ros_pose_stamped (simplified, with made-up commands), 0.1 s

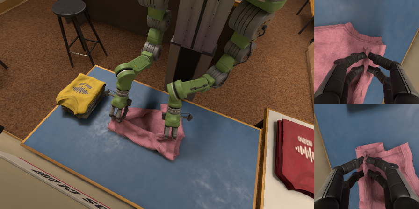R 487 -199 873, 48 0 -88, -88 0 -48, 0, tips 19 -10 145, 18 6 143, -18 7 144, -18 -8 144. L 469 79 877, 45 16 -88, 83 29 47, 0, tips 18 9 144, 18 -7 144, -18 -10 145, -18 6 143. Base. Camera 763 94 1615, -51 -17 -85, -40 91 6
right_pose: {position: {x: 0.4875, y: -0.1994, z: 0.8729}, orientation: {x: -0.685, y: 0.686, z: -0.174, w: 0.172}}
right_gripper: {position: 0.0000}
right_thumb: {thumb_x: 0.0187, thumb_y: -0.0096, thumb_z: 0.1446}
right_index: {index_x: 0.0184, index_y: 0.0056, index_z: 0.1433}
right_middle: {middle_x: -0.0184, middle_y: 0.0069, middle_z: 0.1441}
right_ring: {ring_x: -0.0184, ring_y: -0.0078, ring_z: 0.1441}
left_pose: {position: {x: 0.4685, y: 0.0793, z: 0.8767}, orientation: {x: 0.561, y: 0.791, z: 0.199, w: 0.142}}
left_gripper: {position: 0.0001}
left_thumb: {thumb_x: 0.0178, thumb_y: 0.0089, thumb_z: 0.1442}
left_index: {index_x: 0.0184, index_y: -0.0072, index_z: 0.1436}
left_middle: {middle_x: -0.0184, middle_y: -0.0097, middle_z: 0.1447}
left_ring: {ring_x: -0.0184, ring_y: 0.0064, ring_z: 0.1435}
base: {forward: 0.0000, left: 0.0000, turn_left: 0.000}

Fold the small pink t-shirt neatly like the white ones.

right_pose: {position: {x: 0.4800, y: -0.1998, z: 0.8640}, orientation: {x: -0.682, y: 0.685, z: -0.181, w: 0.182}}
right_thumb: {thumb_x: 0.0183, thumb_y: 0.0118, thumb_z: 0.1327}
right_index: {index_x: 0.0184, index_y: -0.0231, index_z: 0.1252}
right_middle: {middle_x: -0.0184, middle_y: -0.0233, middle_z: 0.1248}
right_ring: {ring_x: -0.0184, ring_y: 0.0224, ring_z: 0.1247}
left_pose: {position: {x: 0.4602, y: 0.0796, z: 0.8621}, orientation: {x: 0.544, y: 0.800, z: 0.210, w: 0.145}}
left_gripper: {position: 0.0000}
left_thumb: {thumb_x: 0.0182, thumb_y: -0.0121, thumb_z: 0.1322}
left_index: {index_x: 0.0184, index_y: 0.0227, index_z: 0.1247}
left_middle: {middle_x: -0.0184, middle_y: 0.0228, middle_z: 0.1249}
left_ring: {ring_x: -0.0184, ring_y: -0.0215, ring_z: 0.1257}
base: {forward: -0.0001, left: 0.0000, turn_left: 0.000}
